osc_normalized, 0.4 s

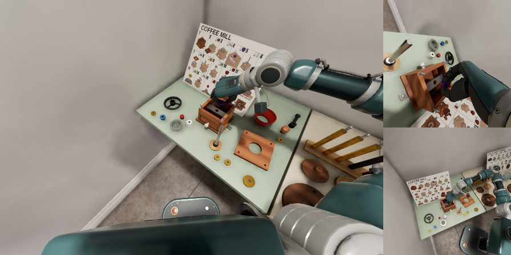R 488 -158 130, 31 -11 -94, 25 97 -3, 14, tips 15 32 124, 24 61 125, 6 61 125, -10 43 57, -21 41 52. Base. Camera 123 -8 517, 54 -3 -84, -7 -100 0

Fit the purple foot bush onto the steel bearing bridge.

[0.006, 0.034, -0.154, 0.000, 0.000, 0.000, 0.99, 0.000, -0.019, 0.010, 0.001, 0.010, 0.005, -0.005, 0.002, 0.003, 0.000, 0.000, 0.000, 0.000, 0.000, 0.000, 0.000, 0.000, 0.000]
